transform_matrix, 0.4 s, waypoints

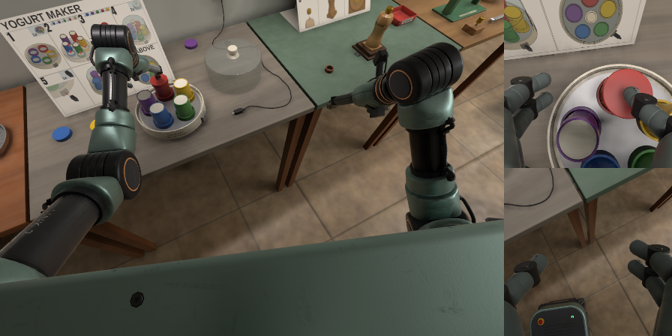R 487 -311 208, 54 -6 -84, -11 -99 0, 86, tips 0 -52 146, 12 51 147, -12 51 147. L 755 276 125, 51 14 -85, 20 -98 -4, 74, tips 0 46 144, 12 -46 146, -12 -46 147. Base. Camera 110 -10 639, 47 -5 -88, -12 -99 0
right matrix: 0.836 -0.106 0.538 0.487 -0.091 -0.994 -0.056 -0.311 0.541 -0.002 -0.841 0.208; gripper: 0.086; thumb: 0.000 -0.052 0.146; index: 0.012 0.051 0.147; middle: -0.012 0.051 0.147
left matrix: 0.838 0.197 0.510 0.755 0.144 -0.979 0.141 0.276 0.527 -0.044 -0.849 0.125; gripper: 0.074; thumb: 0.000 0.046 0.144; index: 0.012 -0.046 0.146; middle: -0.012 -0.046 0.147
base: 0.000 0.000 0.000

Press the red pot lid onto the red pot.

right matrix: 0.838 -0.107 0.535 0.491 -0.090 -0.994 -0.057 -0.310 0.539 0.000 -0.843 0.207; thumb: 0.000 -0.053 0.145
left matrix: 0.857 0.197 0.477 0.753 0.131 -0.977 0.168 0.278 0.499 -0.082 -0.863 0.111; gripper: 0.084; thumb: 0.000 0.054 0.146; index: 0.012 -0.050 0.146; middle: -0.012 -0.050 0.147
